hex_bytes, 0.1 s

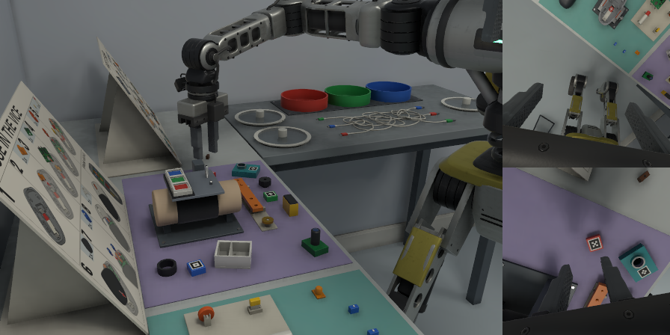R -103 377 945, 0 100 0, 59 0 80, 39. L 285 63 440, 0 100 0, -67 0 74, 110. Base. Camera 454, 0 41 91, 100 1 0

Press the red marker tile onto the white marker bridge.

8238418678047FE7C6A6F800800800800800800000800800800
